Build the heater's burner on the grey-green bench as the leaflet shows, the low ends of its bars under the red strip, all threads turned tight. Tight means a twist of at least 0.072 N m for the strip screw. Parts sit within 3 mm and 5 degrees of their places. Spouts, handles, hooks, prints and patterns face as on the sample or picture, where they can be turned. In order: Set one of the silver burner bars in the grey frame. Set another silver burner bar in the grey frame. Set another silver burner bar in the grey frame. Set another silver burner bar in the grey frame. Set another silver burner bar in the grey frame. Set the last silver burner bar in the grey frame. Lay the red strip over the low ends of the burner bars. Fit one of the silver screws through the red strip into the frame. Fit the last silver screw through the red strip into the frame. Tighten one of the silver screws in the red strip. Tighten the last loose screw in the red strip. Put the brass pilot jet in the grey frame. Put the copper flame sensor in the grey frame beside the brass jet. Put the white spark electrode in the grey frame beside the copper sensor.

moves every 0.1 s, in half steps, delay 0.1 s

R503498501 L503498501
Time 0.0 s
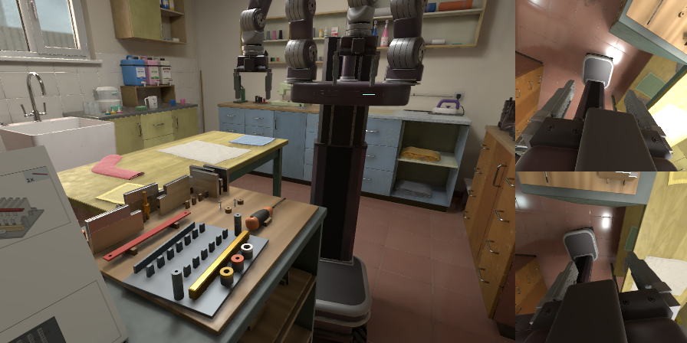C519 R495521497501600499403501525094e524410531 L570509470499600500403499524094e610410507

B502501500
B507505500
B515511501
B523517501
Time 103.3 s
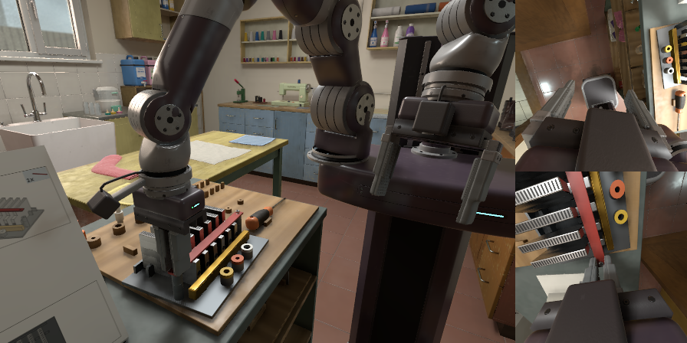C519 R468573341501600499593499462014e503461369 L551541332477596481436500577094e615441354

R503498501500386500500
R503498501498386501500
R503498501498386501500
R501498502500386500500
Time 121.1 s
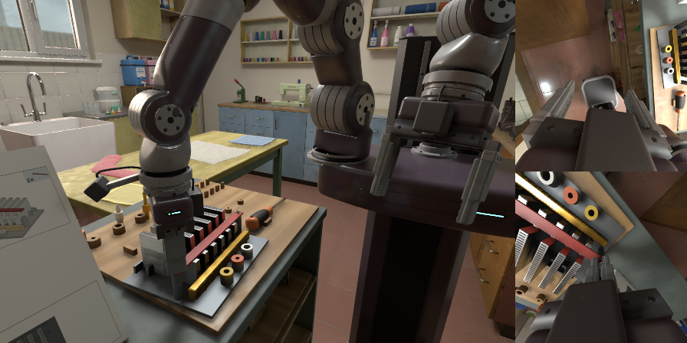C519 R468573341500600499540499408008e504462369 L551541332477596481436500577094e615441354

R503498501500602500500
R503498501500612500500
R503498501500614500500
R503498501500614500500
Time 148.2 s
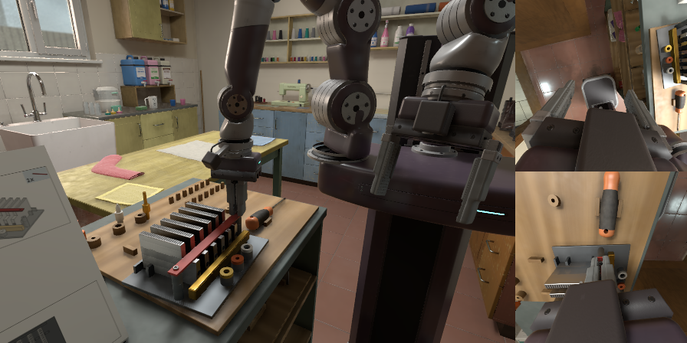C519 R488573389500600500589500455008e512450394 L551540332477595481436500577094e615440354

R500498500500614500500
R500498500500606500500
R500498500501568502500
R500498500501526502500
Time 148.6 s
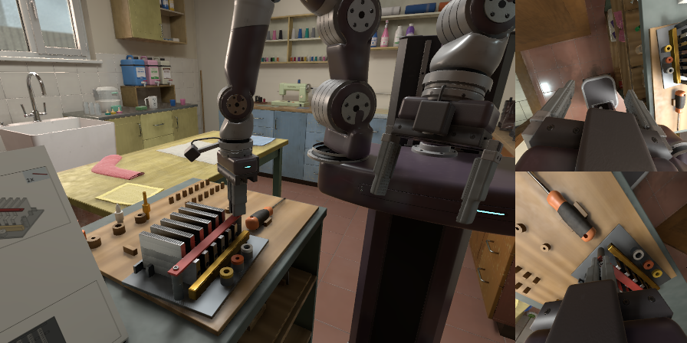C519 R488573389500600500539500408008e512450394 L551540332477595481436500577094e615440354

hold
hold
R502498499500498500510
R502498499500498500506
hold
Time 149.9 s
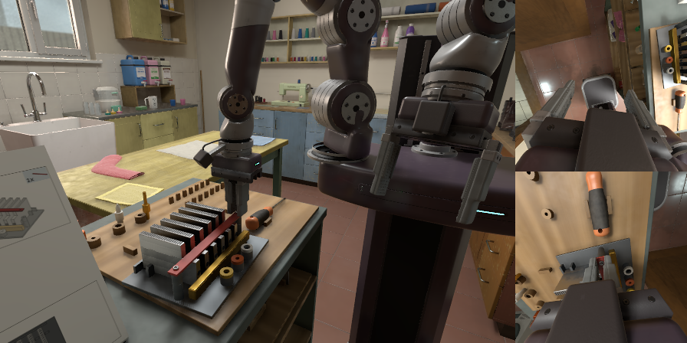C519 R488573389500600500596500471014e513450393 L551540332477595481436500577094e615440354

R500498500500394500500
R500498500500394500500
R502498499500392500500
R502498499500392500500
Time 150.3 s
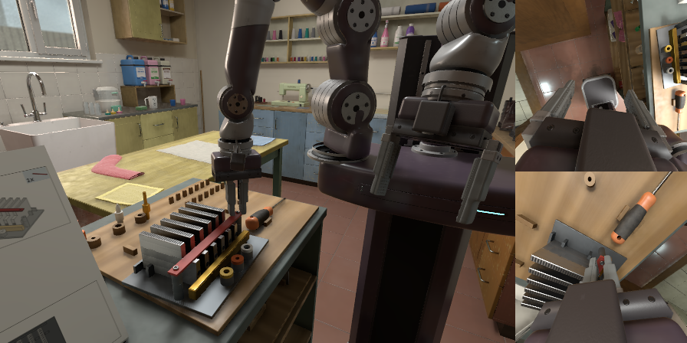C519 R488573389500600500588500547014e513450393 L551540332477595481436500577094e615440354

R502498499500394500500
R503500501500394500500
R503500501500394500500
R502498499500394500500
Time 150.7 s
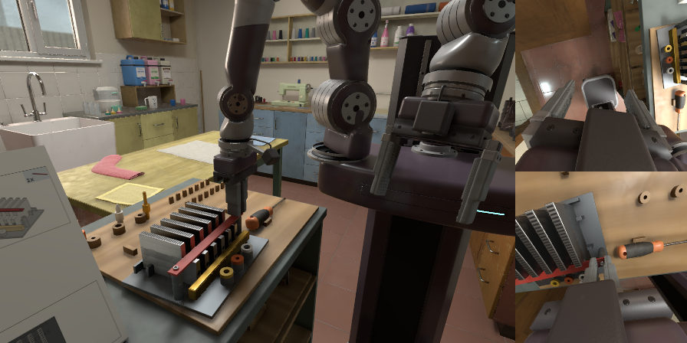C519 R488573389500600500529501596014e512450394 L551540332477595481436500577094e615440354

R502498499500394500500
R502498499500394500500
R503498501500392500500
R503498501500392500500
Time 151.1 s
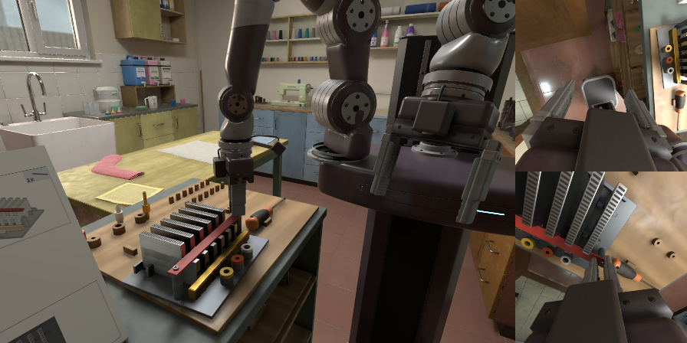C519 R488573389500600499453501588014e512450394 L551540332477595481436500577094e615440354

R502498499501394502500
R500498500501394502500
R502500499502394499500
R502500499502394499500
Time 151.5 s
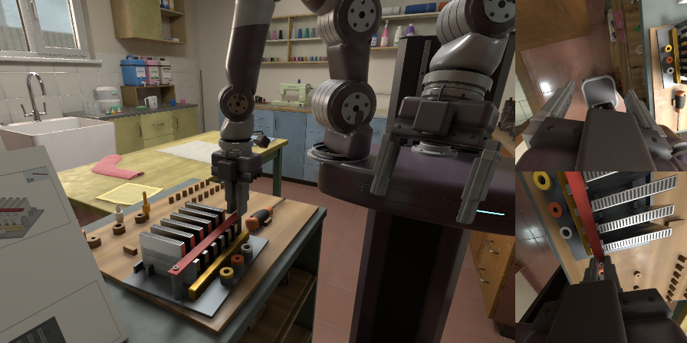C519 R488573389500600499404500529014e512450394 L551540332477595481436500577094e615440354

R502498499500394500500
R503498501500394500500
R503498501500394500500e508502503
R502498499500392500500
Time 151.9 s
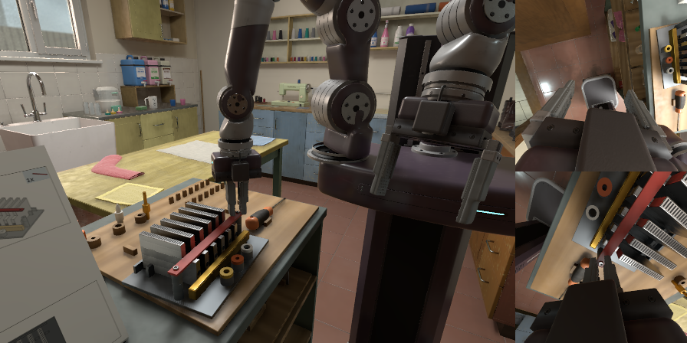C519 R488573389500600500412500453014e513450394 L551540332477596481436500577094e615441355

R500498500498394501500
R500498500498394501500
R502498499500394500500
R502498499501416502500
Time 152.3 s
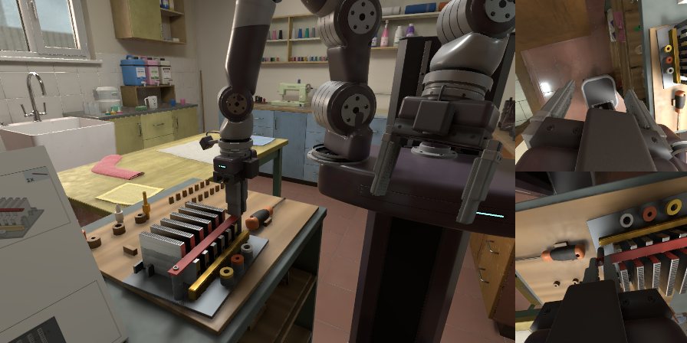C519 R488573389500600499470499404014e513450394 L551540332477595481436500577094e616441355

R502498499501458502500
hold
hold
R502500499500500500486
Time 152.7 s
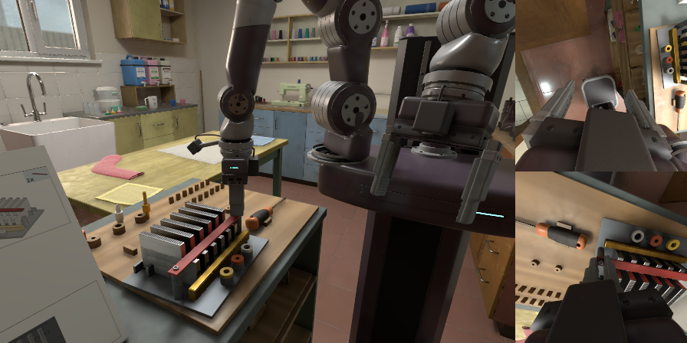C519 R488573389500600500499500400014e514450394 L551540332477595481436500577094e616441355

hold
hold
hold
R502498499500526500500
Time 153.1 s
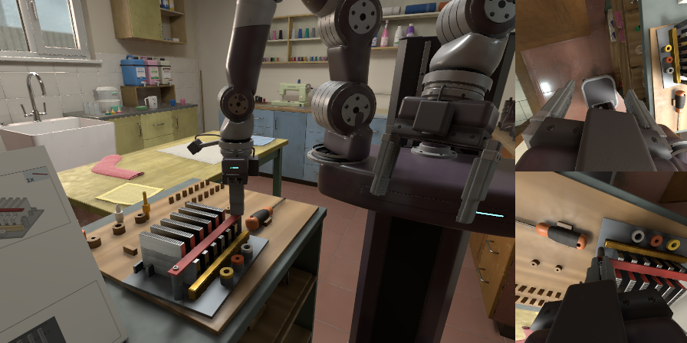C519 R488573389500600500499500400008e514450394 L551540332477595481436500577094e616441355

R502498499500570500500
R502498499500602500500
R502498499500612500500
R502498499500614500500
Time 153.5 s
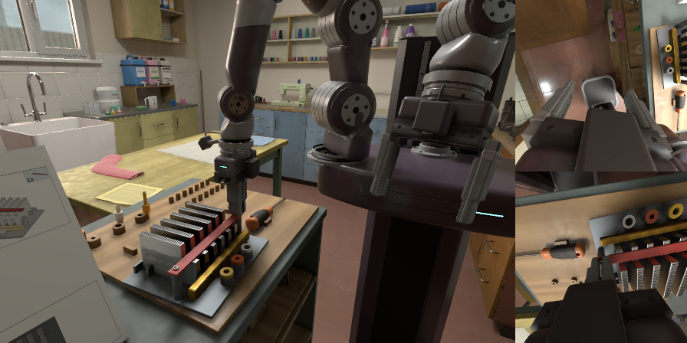C519 R488573389500600500439500421008e514450394 L551540332477595481436500577094e616441355

R501498497500614500500
R501498497500614500500
R501498497498614501500
R501498497498612501500
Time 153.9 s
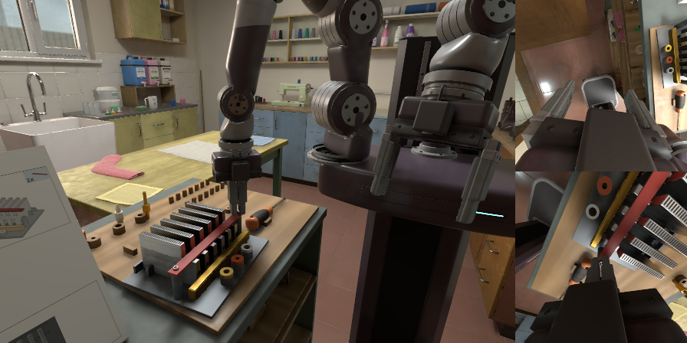C519 R488573389500600500402500482008e514450394 L551540332477595481436500577094e616441355

R499498498500612500500
R499498498500614500500
R499498498500614500500
R499498498498614501500
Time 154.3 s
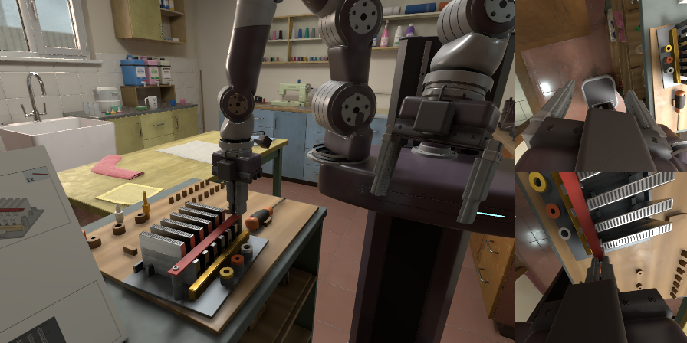C519 R489573389500600500427500569008e514450394 L551540332477595481436500577094e616441355

R499498498499614503500
R499498498501614502500
R499498498500614500500
R497498499500614500500
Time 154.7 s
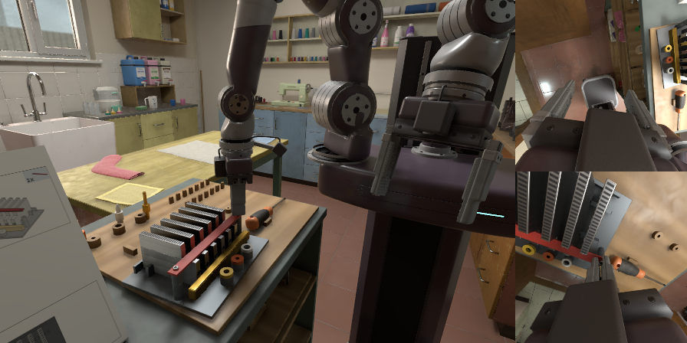C519 R489573389500600500502500600008e514450394 L551540332477595481436500577094e616441355

R497498499498614501500
R497498499499614503500
R498498501501614502500
R498498501501612502500
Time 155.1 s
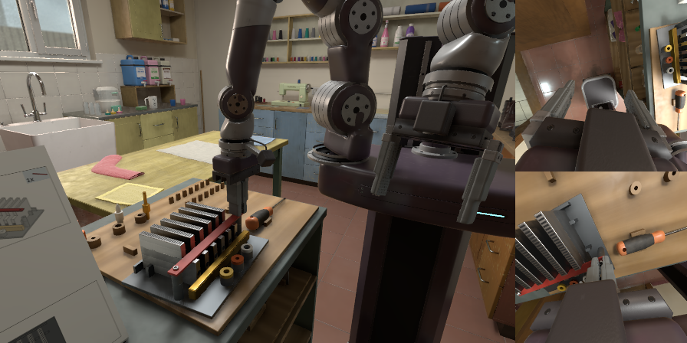C519 R489573389500600500569500573008e513450394 L551540332477595481436500577094e616441355

R500498500500614500500
R500498500500614500500
R500498500501614502500
R499498498501614502500e497496499
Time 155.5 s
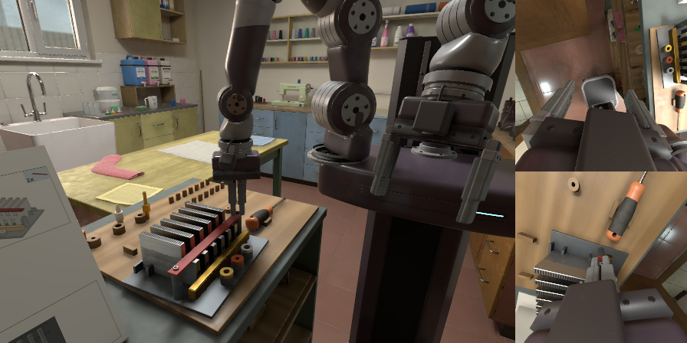C519 R488573389501600500600499499008e513450394 L551540332477595481436500577094e616441355

R499498498501616502500
R499498498500614500500
R500498500499614503500
R500498500499590503500
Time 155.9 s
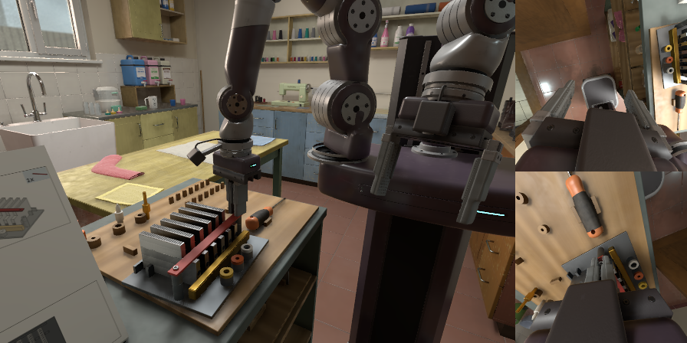C519 R488573388500600499558500418008e513450394 L551541332477596481436500577094e615441354

R503498501500546500500
hold
hold
hold
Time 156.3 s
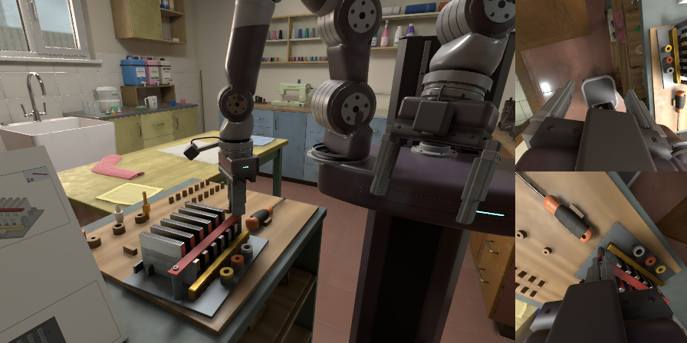C519 R488573389500600499540499408008e513450394 L551540332477596481436500577094e615441354

hold
R503498501500500500510
R503498501500500500509
hold
hold
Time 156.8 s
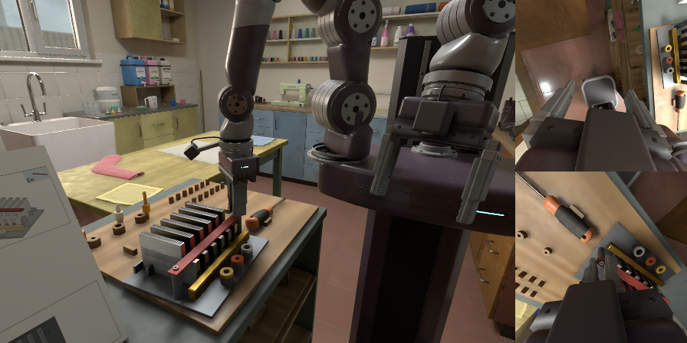C519 R488573389500600499540499408017e513450394 L551540332477595481436500577094e615441354

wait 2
R502480499
R498458501501498502500
R482440509501490502500
R463434516502480499512
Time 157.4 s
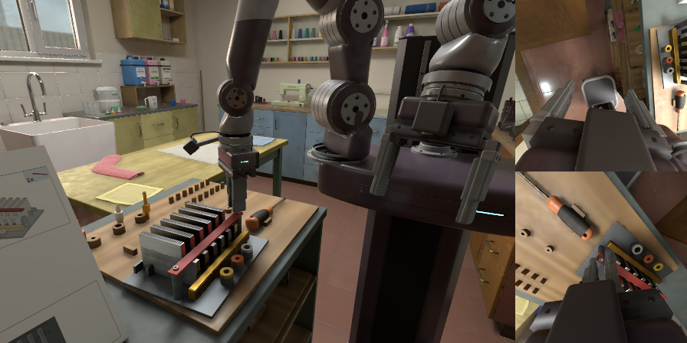C519 R487567389499600500542500409017e519446395 L551540332477596481436500577094e615441354

R434454525501466497500
R411482532502456499500
R400502537502450499500
R398506538500450500500
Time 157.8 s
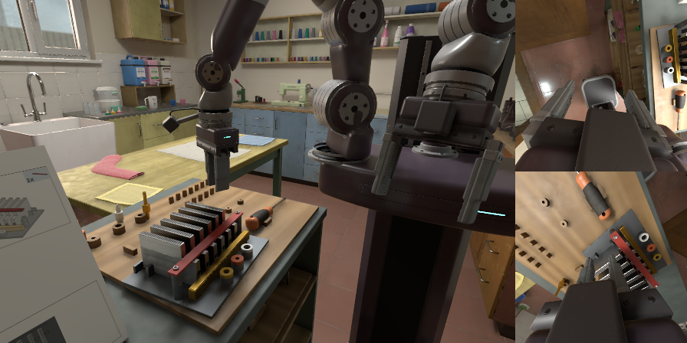C519 R473559394500600500564500423029e513447398 L551540332477595481436500577094e615441355

R400506537500450500500
R403506538501450502500
R401508539501448502500
R400508537501450502500
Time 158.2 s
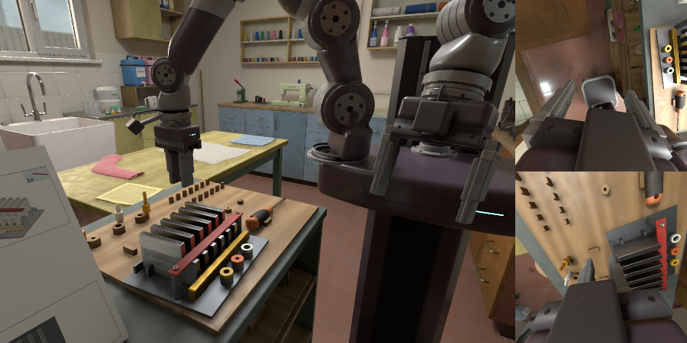C519 R451561402501600499587499451029e498455401 L551540332477595481436500577094e615441354

R402510536501452502500
R414514533501456502500
R444526522501470502500
R474532510501486502500
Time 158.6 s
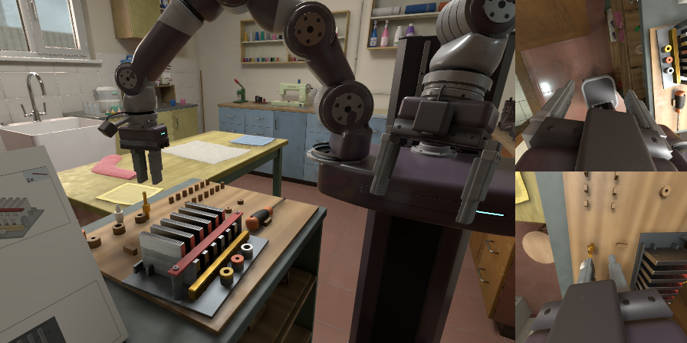C519 R432563409501600499598499482029e486465405 L551540332477595481436500577094e615441354

R493522503
R500506500501498502500
hold
hold
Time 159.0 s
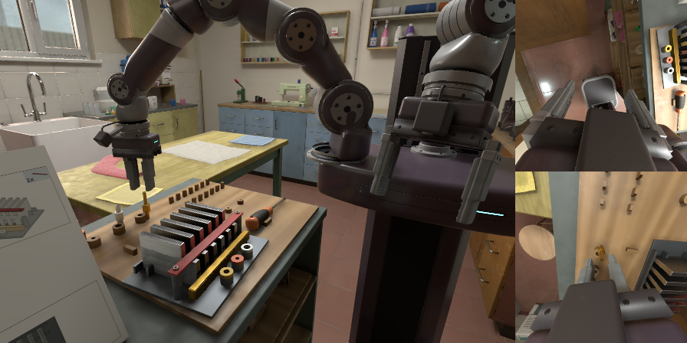C519 R430567410500600500599500485029e485467405 L551540332477595481436500577094e615441355

hold
R503516501498504501500
R504536503496508502500
R503548501
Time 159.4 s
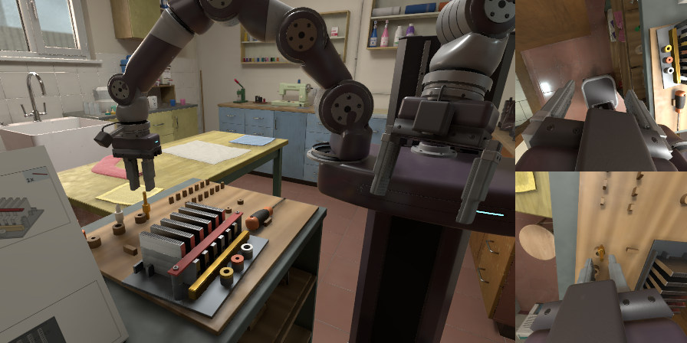C519 R430570410500600499599500484029e483469405 L551540332477595481436500577094e615441354

R502550499
R502546499
R502540499
R502522499
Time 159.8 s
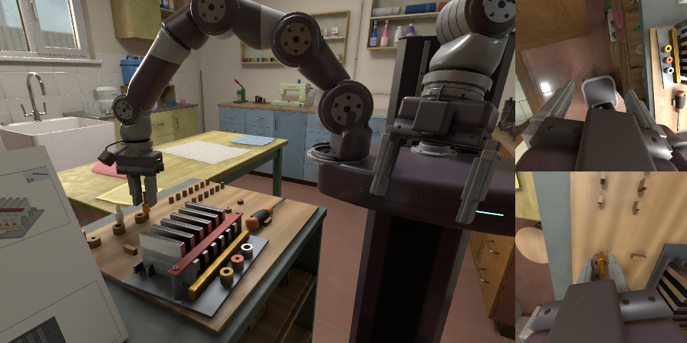C519 R430581410500600499598500482029e479475406 L551540332477596481436500577094e615441355

hold
hold
R503498501501500502472
hold
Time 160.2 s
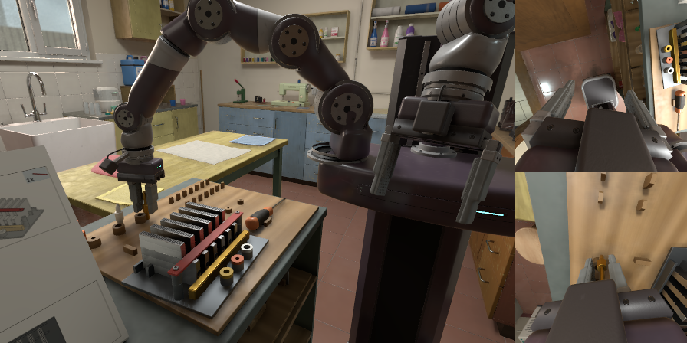C519 R430583410499600499598500482029e479475406 L551540332477595481436500577094e615441354

R502498499
hold
hold
hold
R502476499
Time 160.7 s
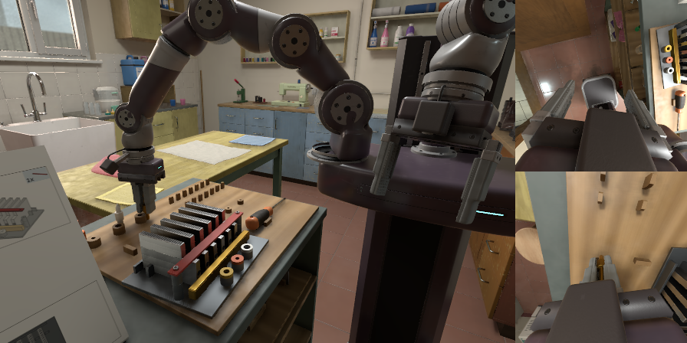C519 R430583410499600499598501482014e479475406 L551540332477595481436500577094e615441354

R502452499
R504424498
R510408493
R528408475499496498500
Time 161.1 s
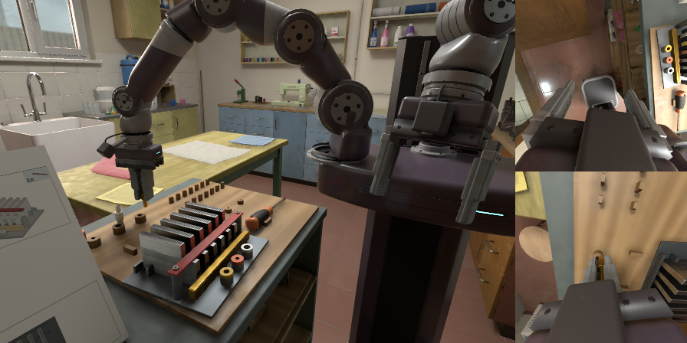C519 R431569409498600499598501482014e485466405 L551540332477596481436500577094e615441354

R545420456499494498500
R563446437499492498500
R575472424499490498500
R578488418499488498500
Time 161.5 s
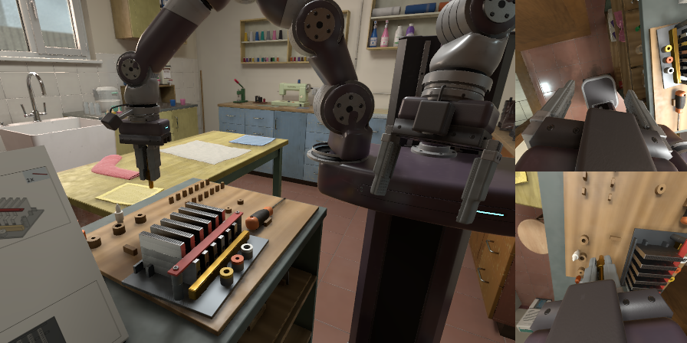C519 R440557399498600499599502487014e494457401 L551540332477596481436500577094e615441354

R578494418499488498500
R578496418499488498500
R580496417499488498500
R580494417499488498500
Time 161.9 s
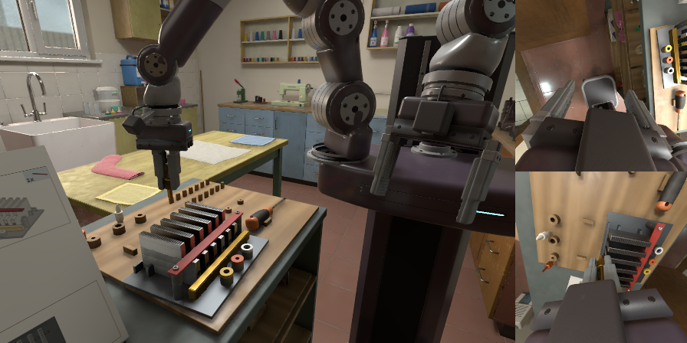C519 R458556380498600499600502497014e508450391 L551540332477596481436500577094e615441354

R578494418499488498500
R578496418497488499500
R578498418497490499500
R577510421497490499500
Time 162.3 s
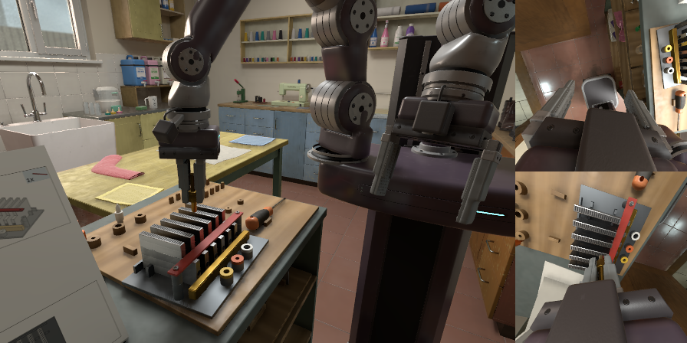C519 R472555365498600499600502504014e515447387 L551540332477596481436500577094e615441354

R571526426499490498500
R552554446499492498500
R533576467497494499500
R515572484
